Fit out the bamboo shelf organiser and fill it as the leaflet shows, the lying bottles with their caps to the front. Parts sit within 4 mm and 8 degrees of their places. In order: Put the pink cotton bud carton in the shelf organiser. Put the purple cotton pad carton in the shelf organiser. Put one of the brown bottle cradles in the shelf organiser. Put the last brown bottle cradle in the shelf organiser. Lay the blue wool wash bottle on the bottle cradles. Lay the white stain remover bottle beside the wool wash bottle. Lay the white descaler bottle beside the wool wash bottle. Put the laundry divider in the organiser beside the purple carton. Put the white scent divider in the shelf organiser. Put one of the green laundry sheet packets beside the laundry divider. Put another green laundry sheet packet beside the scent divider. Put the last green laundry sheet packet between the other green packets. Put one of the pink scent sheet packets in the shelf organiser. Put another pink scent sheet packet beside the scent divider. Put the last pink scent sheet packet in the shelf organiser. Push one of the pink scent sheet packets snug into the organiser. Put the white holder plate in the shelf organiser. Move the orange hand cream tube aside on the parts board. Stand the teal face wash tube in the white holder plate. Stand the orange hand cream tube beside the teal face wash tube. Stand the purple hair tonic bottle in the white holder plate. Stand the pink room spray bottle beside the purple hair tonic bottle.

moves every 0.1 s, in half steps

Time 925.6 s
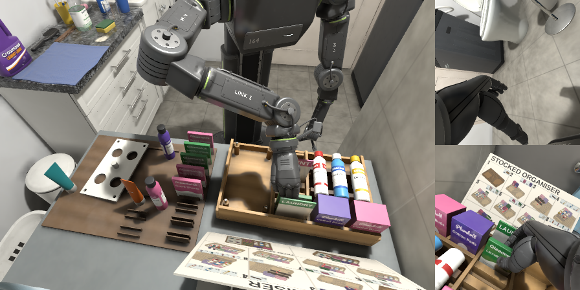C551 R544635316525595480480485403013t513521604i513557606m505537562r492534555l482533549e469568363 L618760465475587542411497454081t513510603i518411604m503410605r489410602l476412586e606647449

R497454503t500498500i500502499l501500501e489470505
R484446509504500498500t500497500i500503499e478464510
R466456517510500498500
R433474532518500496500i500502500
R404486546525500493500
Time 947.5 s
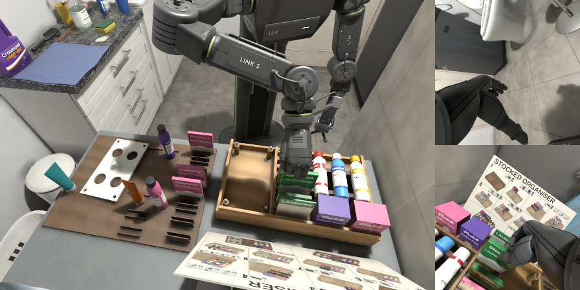C551 R545621322517598495479499402000t513531605i513550605m505537560r492534553l482533548e476560380 L635760478475587542412497453081t513510603i518411604m503410605r489410602l476412586e623647462

hold
hold
hold
hold
hold
hold
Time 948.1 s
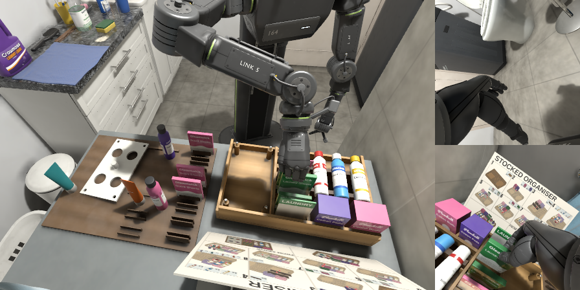C551 R545623322517598495479499402000t513531605i513550605m505537560r492534553l482533548e476561380 L635760478475587542412497453081t513510603i518411604m503410605r489410602l476412586e623647462

R498498501
hold
hold
R499500503
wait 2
R501502502501502502500
R501506502502504504500
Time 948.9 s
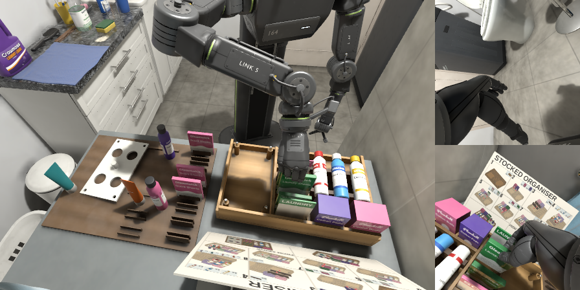C551 R545623322517598495479499402000t513531605i513550605m505537560r492534553l482533548e476561380 L635760478475587542412497453081t513510603i518411604m503410605r489410602l476412586e623647462

R501514502
R501522502
R499526503
R499528503
R499528503
